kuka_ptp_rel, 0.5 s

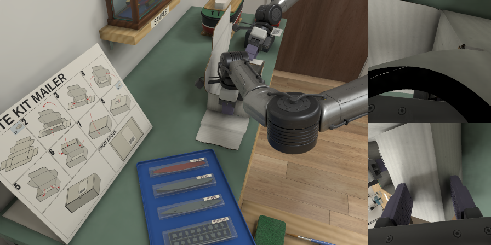R joints 97 17 -111 92 117 -30 48, 529 89 882, 2 68 -73, 20 -72 -66, 56. L joints 78 62 -90 109 81 -82 63, 478 335 820, 1 0 -100, 26 -96 0, 3. Torso joints 385. Base. Camera 158 1059 1451, 42 -62 -66, -82 -57 0

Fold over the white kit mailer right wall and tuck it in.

R: PTP_REL {A1 10.36, A2 -15.20, A3 -12.41, A4 -3.97, A5 -5.95, A6 -8.09, A7 13.46}
R: GRIP(55.6)
L: PTP_REL {A1 0.06, A2 0.01, A3 0.03, A4 0.08, A5 0.06, A6 -0.07, A7 0.06}
L: GRIP(3.4)
SET_torso({t1 -0.8})
